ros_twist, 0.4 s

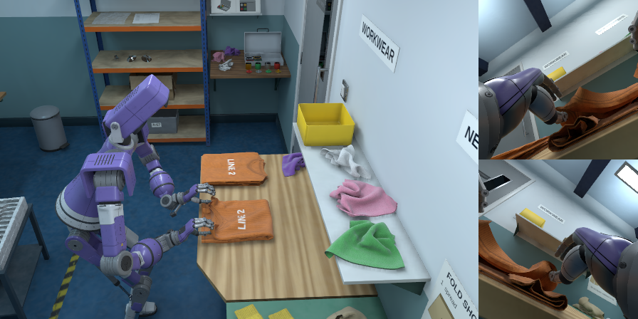R 435 -115 851, 97 8 -24, 24 3 97, 36, tips 15 21 124, 21 72 125, 4 72 125, -13 72 121. L 440 102 850, 97 -9 -24, -24 3 -97, 36, tips 15 -21 125, 21 -72 126, 4 -72 125, -12 -72 121. Base. Camera 493 -1488 2141, 4 83 -56, 100 -5 1

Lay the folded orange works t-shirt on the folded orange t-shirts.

right_twist: {linear: {x: -0.017, y: 0.000, z: 0.005}, angular: {x: 0.00, y: 0.02, z: 0.00}}
right_gripper: {position: 0.035}
right_thumb: {thumb_x: 0.000, thumb_y: 0.000, thumb_z: 0.000}
right_index: {index_x: 0.000, index_y: 0.000, index_z: 0.000}
right_middle: {middle_x: 0.000, middle_y: 0.000, middle_z: 0.000}
right_ring: {ring_x: 0.000, ring_y: 0.000, ring_z: 0.000}
left_twist: {linear: {x: -0.017, y: 0.000, z: 0.004}, angular: {x: 0.00, y: 0.02, z: 0.00}}
left_gripper: {position: 0.036}
left_thumb: {thumb_x: 0.000, thumb_y: 0.000, thumb_z: 0.000}
left_index: {index_x: 0.000, index_y: 0.000, index_z: 0.000}
left_middle: {middle_x: 0.000, middle_y: 0.000, middle_z: 0.000}
left_ring: {ring_x: 0.000, ring_y: 0.000, ring_z: 0.000}
cmd_vel: {linear: {x: 0.000, y: 0.000}, angular: {z: 0.000}}
